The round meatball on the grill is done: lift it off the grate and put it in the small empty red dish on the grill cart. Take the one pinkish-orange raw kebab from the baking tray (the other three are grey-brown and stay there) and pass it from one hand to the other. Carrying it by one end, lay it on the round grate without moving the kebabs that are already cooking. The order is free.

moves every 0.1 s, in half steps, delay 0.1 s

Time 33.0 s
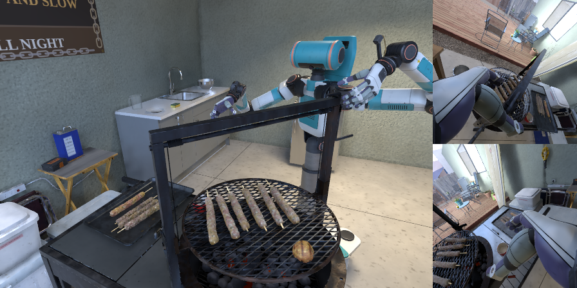C522 R505594568509556418401512497093t515490622i521603619m504605623r487605619l472601598e547612673 L606546473420548536523469592093t515510622i521397619m504395623r487394619l472398598e715564500

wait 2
Li501500500r500508502l500502501
Li502500500m501500500r500536501l501519507
Li502500500m502500500r501558485l504543503
Lr503559464l509560481
Lr504536463l509547467
Lr503514474
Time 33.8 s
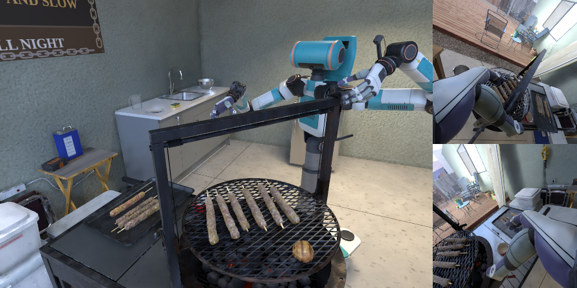C522 R505594568509556418401512497093t515490622i521603619m504605623r487605619l472601598e547612673 L606546473420548536523469592093t515510622i523397619m506395623r489454606l475444601e715564500

Ll502505489
Lr500501495l501501498
Lr500501497l501501498
Ri501500500r500493502l500498501
Ri502500500m501500500r500464501l501481507 Ll501500498
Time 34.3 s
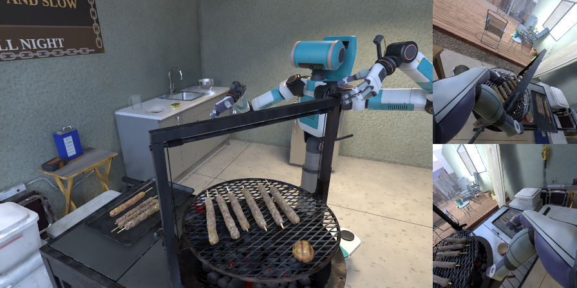C522 R505594568509556418401512497093t515490622i521603619m504605623r487605619l472601598e547612673 L606546473420548536523469592093t515510622i523397619m506395623r491468580l481467573e715564500

Rm502500500r501442485l504457503
Rm502500500r503441464l509441481 Ll501500499
Ri501500500r504464462l509453467
Rr503485473
Rl503494489
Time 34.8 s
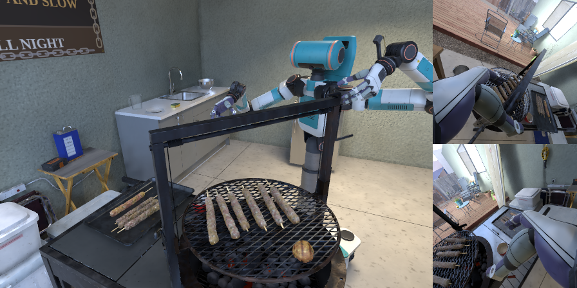C522 R505594569509556418401512497093t515490622i524603619m506605623r491534586l480536580e547612673 L606546473420548536523469592093t515510622i523397619m506395623r491469579l482468571e715564500

Rr500499495l502499498
R500500500l501499498 L508496488t500496500i500503501m500504500
Rr500500498 L519488468t500493500i500506502m500507500
R502498499 L527490447495502498500t500490500i500509503m500510500
Rl501500499 L531502432489504494500t500489500i500508502m500510500
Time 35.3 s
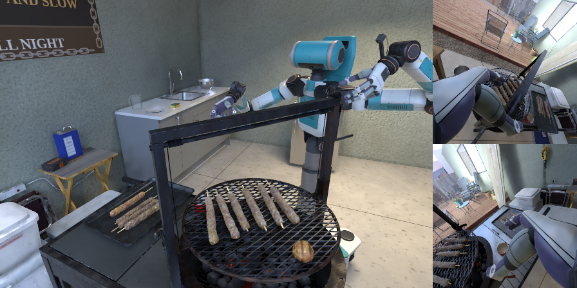C522 R505594569509556418401512497093t515490622i524603619m506605623r491532579l481532572e547612673 L609544469420549536523470592089t515504622i523401621m506400623r491469579l482468571e714564499

L525528432481506491500t500495500i500503501m500505500
L514556446473510488500t500496500i500504501m500504500
Rl501501499 L503572457468510486500t500501500i500504501m501500500
L494578461468510486500t500489500i500510501m500506500r500500498l501500498
L489576459468510488500t499500500i500501500m500502500r500500499l501500500
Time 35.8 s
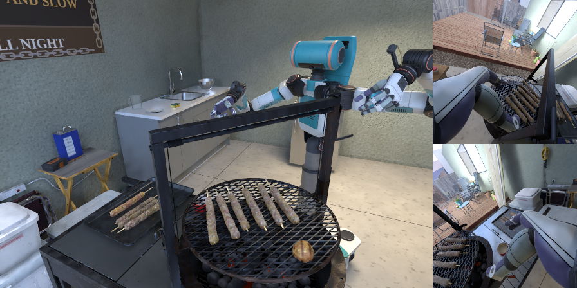C522 R505593568509556418401512497093t515490622i524603619m506605623r492532578l481532571e547612673 L613555454428562530528486595073t515497622i523409622m506408623r491469579l482468571e715568499

R500500500 L483574455468510488500t500495500i500502500m500503500
L478572451467508488500t500503500i500496500m500499500e493516490
L475568448466508491500e489516485
L472566447467510490500e485510480
L470566446467510490500m500499500e481506476
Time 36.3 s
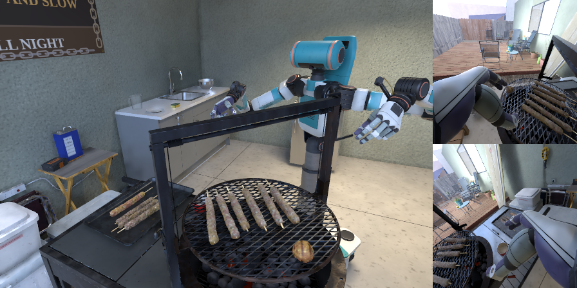C522 R505593569509556418401512497093t515490622i524603619m506605623r492532578l482533571e547612673 L609577440438577515537512592068t515494622i523410623m506411623r492469578l482468571e713573497

L464564444467508488500e476502469
L455562443468508486500e465496461
L447562444469508483500e455492452
L441562445470508482500e446494447
L436558447471506480500e437494445
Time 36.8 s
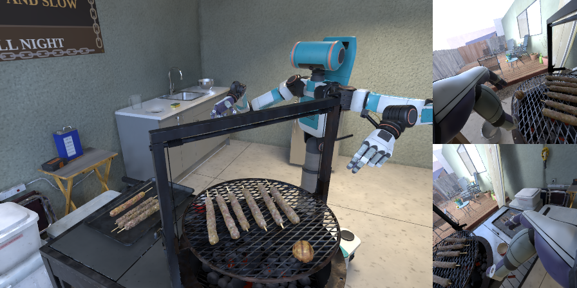C522 R505593569509556418401512497093t515490622i524603619m506605623r492532578l482533571e547613673 L598595424449586496549533581070t515495622i523410623m506410623r492469578l482468571e705573488

L432558449473506477500e429496443
L426556451474506476500e421498445
L425552452474504476500
L423552453476504475500
L421550454476504475500
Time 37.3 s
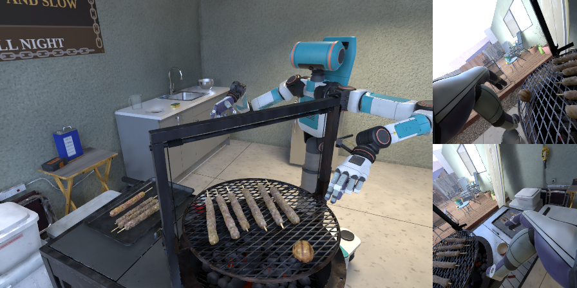C522 R505594568509556418401512497093t515490622i524603619m506605623r492532578l482533571e547613673 L580611410467591476562540568070t515495622i523410623m506410623r492469578l482468571e685572474

L425548458478502475500
R503498501 L429544463479500477500
L435536467483500481500e409502481
L443528475486500484500e422498486
L465516485492500491500
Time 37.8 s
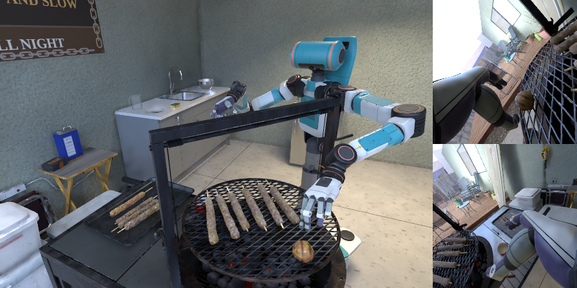C522 R505593568509556418401512497093t515490622i524603619m506605623r492532578l482533571e547612673 L561624398487590459573536558070t515495622i523410623m506410623r492469578l482468571e659572465

hold
L500498500
hold
L502498499
hold
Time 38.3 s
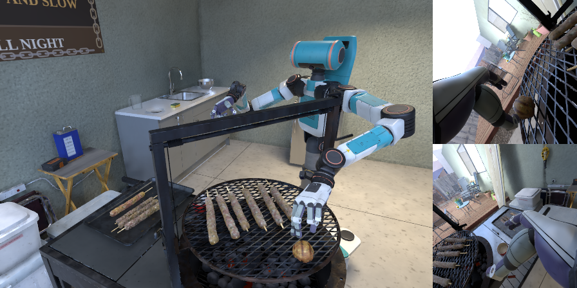C522 R505593568509556418401512497093t515490622i524603619m506605623r492532578l482533571e547612673 L556626396491589456574535557070t515495622i523410623m506410623r492469578l482468571e652572464

hold
L504498500
hold
hold
L500502500
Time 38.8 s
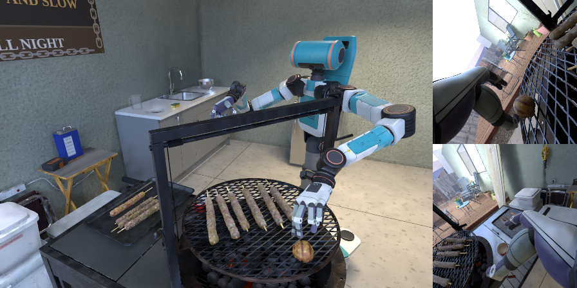C522 R505593568509556418401512497093t515490622i524603619m506605623r492532578l482533571e547612673 L557626396491589456574536557070t515495622i523410623m506410623r492469578l482468571e652572464

L498522496
L497542493
R500500500 L496546491
L496542491
L499534492
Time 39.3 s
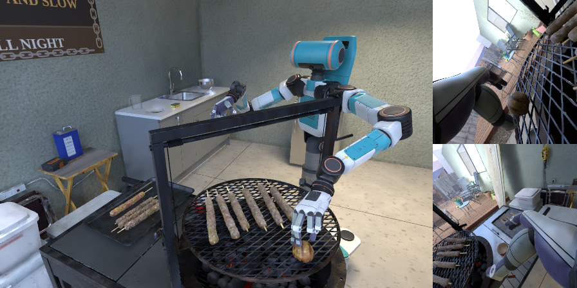C522 R505594568509556418401512497093t515490622i524603619m506605623r492532578l482533571e547612673 L556634394491589456574535557070t515495622i523410623m506410623r492469578l482468571e649574464

L499526494
hold
L500502500
hold
Lt500496500i500503500m500503500
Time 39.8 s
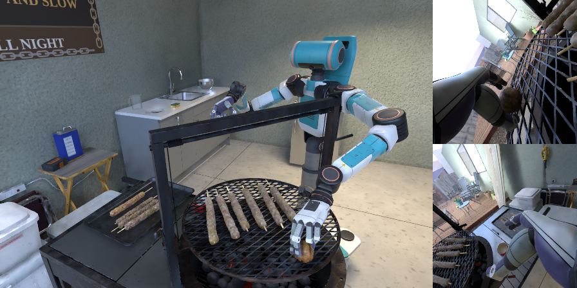C522 R505594568509556418401512497093t515490622i524603619m506605623r492532578l482533571e547612673 L556640393491589456574536557070t515495622i523410623m506410623r492469578l482468571e646576464

Lt500492500i500506500m500507500
Lt500490500i500509500m500510500
Lt500491500i500510500m500511500
Lt500494500i500511500m500511500
Lt500495500i500506500m500505500
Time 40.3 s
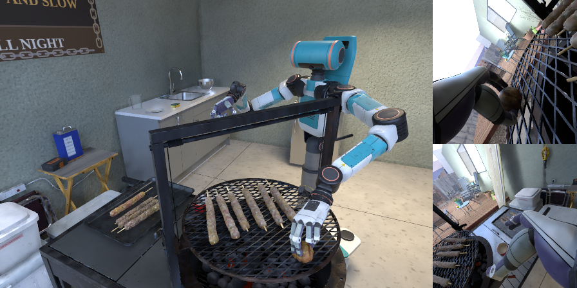C522 R505594568509556418401512497093t515490622i524603619m506605623r492532578l482533571e547612673 L556640393491589456574536557051t515485622i523419623m506420623r492469578l482468571e646576464

Lt500494500i500505500m500504500
L502500499t500502499i500501500m500503499
Lt500498499i500504500m500506499r500501497l501500498
Lt500496499i500504500m500506499r500501496l501501496
Lr500501496l502501496
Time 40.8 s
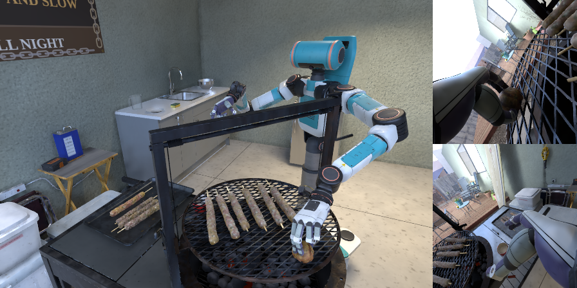C522 R505594568509556418401512497093t515490622i524603619m506605623r492532578l482533571e547612673 L556639393491589456574536557044t515485622i523425623m506427623r492469578l482468570e646576464

Lt500495499i500504499m500505499r500501496l502501496
Lt500494499i500505499m500505499r500501496l501500497
Lr500501496l501500497
Li500503500r500501496
Lr500500496l501500498
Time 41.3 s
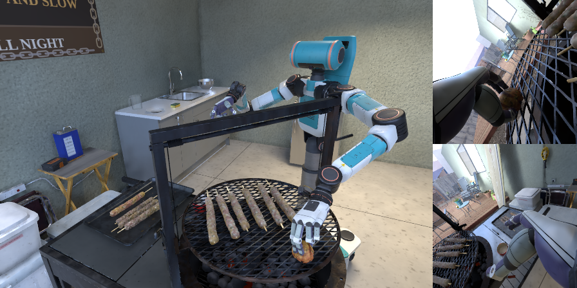C522 R505594569509556418401512497093t515490622i524603619m506605623r492532578l482533571e547612673 L555640393491589456574536557038t515482622i524429622m506431623r492470572l483469564e646576464

L502500499t501495499i500503500m500504499
L504500498t501494499
Li499504500r500500498
hold
L502500499t500494499m500504499
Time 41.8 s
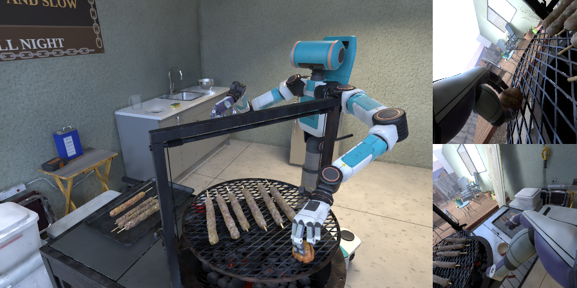C522 R505594568509556418401512497093t515490622i524603619m506605623r492532578l482533571e547612673 L556640393491589456574536557036t515481622i524430623m506431622r492471569l483470561e646576464

Lt500495500m500504500
L500496500t500497500m500503500r499500500l500499502
L499482503i500503500r499500501l500499503
L499466503501502502500r499499503l500499504
L499444503503504503500r500499503l500499504
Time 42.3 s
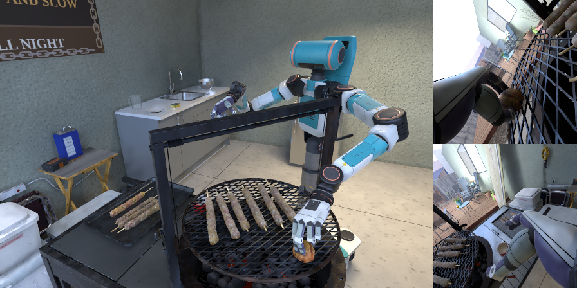C522 R505594568509556418401512497093t515490622i524603619m506605623r492532578l482533571e547612673 L556638393491589456574535557036t515482622i523431623m506432623r492471570l483469562e647575464

L496424506509506505500m500503500r500499503l500500504
L493406510513510510500
L493398510516512512500r500500501l501500503
L492392512520514515500m500503499r500500501
L490392513522514516500
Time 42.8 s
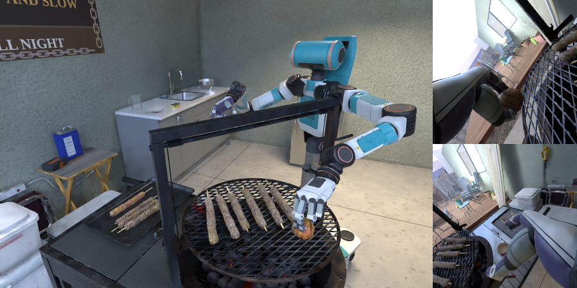C522 R505594568509556418401512497093t515490622i524603619m506605623r492532578l482533571e547612673 L554617395482592466576536555035t515482622i523431623m507433624r492469575l482469567e653571464

L490392513525516517500l500499501
L489394514525518517500l500499501
L489394516526518519500
L488394516526516519500e472474501
L486394519526514519500e470470502
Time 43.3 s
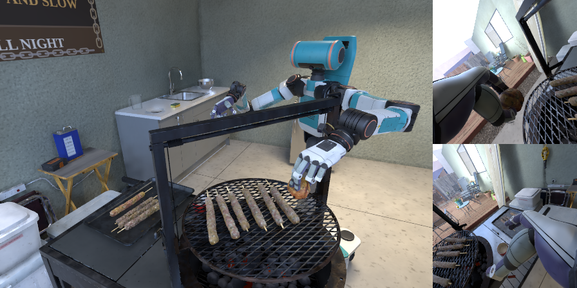C522 R505594568509556418401512497093t515490622i524603619m506605623r492532578l482533571e547612673 L550585400461592494578536551035t515482622i523431623m507433623r492469576l482468568e650565464

L485394522526512519500
R503498503 L485398526527510517500
L479402531526506515500r499500500l500500501
L474406540525502513500
L472408545524498511500
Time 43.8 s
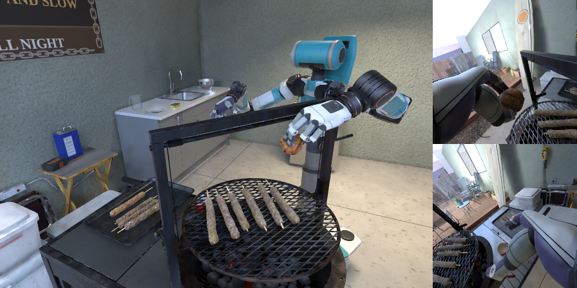C522 R505594568509556418401512497093t515490622i524603619m506605623r492532578l482533571e547612673 L546560406449584518577536553035t515482622i523431623m507433623r492469576l482468568e642558465

L470410552526492508500
L468416557524488505500e493468510
L469424564522484501500e500468509
L468428571523478499500e497468508
L463436575523474497500e491466508
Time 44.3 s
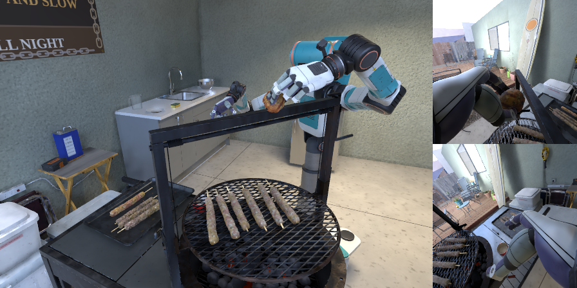C522 R505594568509556418401512497093t515490622i524603619m506605623r492532578l482533571e547612673 L537536422441574532570527566035t515482622i523431623m507433623r491469576l482468569e637550467

L458442579521472493500e480460513
R500500500 L453450582520470491500e471454519
L448454586519470489500
L444464586515470489500
L436476583510472487500
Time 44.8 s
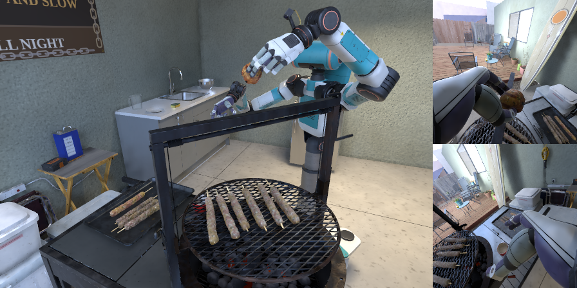C522 R505594568509556418401512497093t515490622i524603619m506605623r492532578l482533571e547612673 L525521443438573530550508586035t515482622i523431623m507433623r491469576l482468569e631538471

L427496578504476485500
L423514573499478483500
L421534565495482485500e428472549
L422548556494488487500e430482546
L426554554495490489500
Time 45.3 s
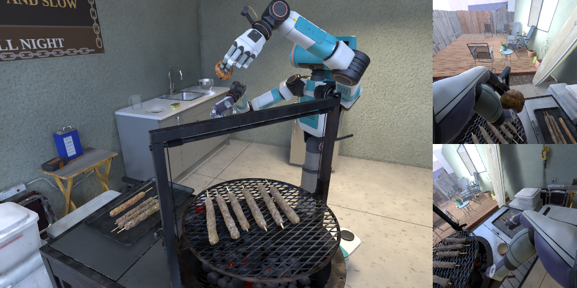C522 R505594568509556418401512497093t515490622i524603619m506605623r492532578l482533571e547612673 L505523464443580518530500595035t515482622i523431623m507433623r491469576l482468569e611528483

L427556554499490492500
L428558555502490495500
L430558555503490497500
L437556551504490498500
L444552546505492498500
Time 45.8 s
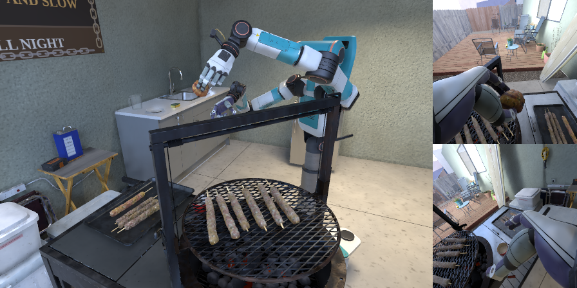C522 R505594568509556418401512497093t515490622i524603619m506605623r492532578l482533571e547612673 L485539478448585513521498598035t515482622i523431623m507433623r491469576l482468569e592529496

L453542538504494500500
L464530529503496501500
L483514516
L498504505e496494506
hold
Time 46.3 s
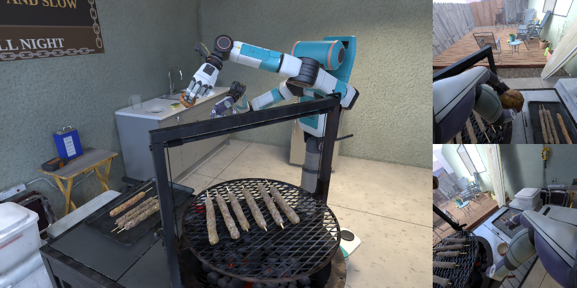C522 R505594568509556418401512497093t515490622i524603619m506605623r492532578l482533571e547612673 L473549488448585513516495599035t515482622i523431623m507433623r491469576l482468569e581534505

hold
hold
hold
R500506500e498500505 L502504499e495518498
R501516502e496504511 L502516499502498499500e490540493
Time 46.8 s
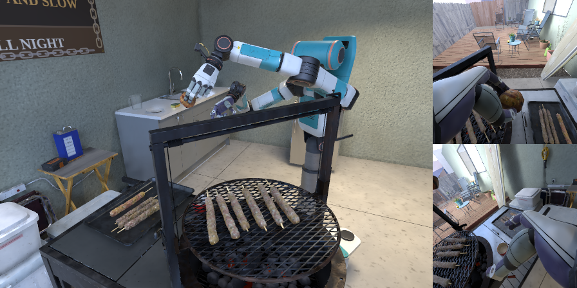C522 R505594568509556418401512497093t515490622i524603619m506605623r492532578l482533571e547612673 L473549488448585513516495599035t515482622i523431623m507433623r491469576l482468569e582533505

R500530500e495514513 L499530498e488556492
R500540500e495522513 L498540501500500500500e491562489
R502548499e497530514 L500550500e492570486
R503546501e498532510 L502546499e493566488
R500542500e496534506 L502540499e494558492
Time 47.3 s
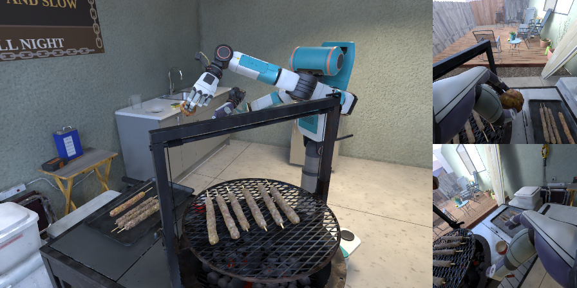C522 R505603568509556418401512497093t515490622i524603619m506605623r492532578l482533571e546617676 L473559487448585513515494599035t515482622i523431623m507433623r491469576l482468569e579548502

R500538500e495534504 L500538500e493554494
R503536501e495532504 L501536502e492552497
R503538501e495534504 L501538502e491554495
R500536500e495534502 L501536502e492552497
R500538500e495534502 L500538500e494552496
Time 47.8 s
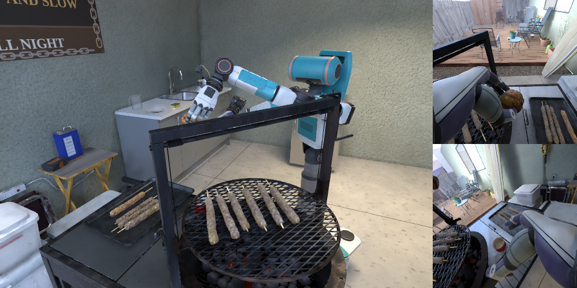C522 R505614568509556418401512497093t515490622i524603619m506605623r492532578l482533571e545626678 L473570487448585513515494599035t515482622i523431623m507433623r491469576l482468569e577563501

R500540500e495536502 L500538500e491554495
R501540502e495538502 L502540499e491556495
R501540502e495538502 L501540502e491558495
R502540499e495538502 L503540501e489560496
R502538499e495536502 L503536501e489558496
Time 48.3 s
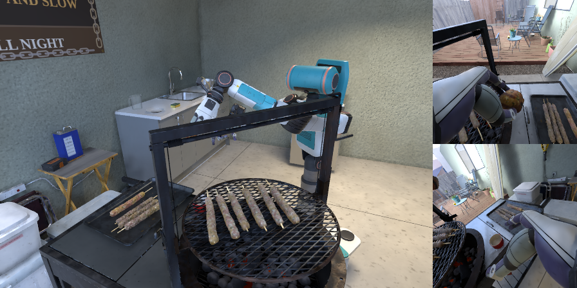C522 R505626569509556418401512497093t515490622i524603619m506605623r492532578l482533571e544637679 L473582487448585513515494599035t515482622i523431623m507433623r491469576l482468569e575579499

R502536499e493534503 L502536499e488556499
R501536502e493534503 L501534502e487556499
R501530502e490532502 L501528502e486554502
R503518501e489524500 L503516501e485546506
Re494508501 Le488530507
